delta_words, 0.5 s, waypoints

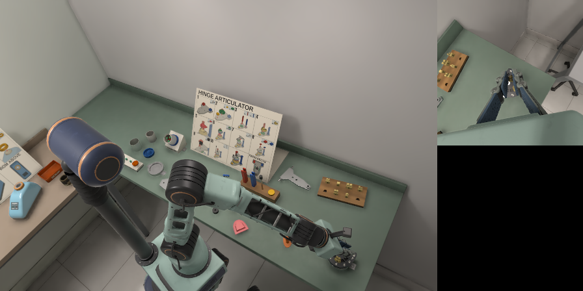R 233 1068 447, 56 82 11, 19 1 -98, 13. Base. Camera 1191, -13 73 67, 98 18 0

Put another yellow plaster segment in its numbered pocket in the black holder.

R left 3 down 28 near 8 tipnear 1 ccw 1 close 5 B500500500
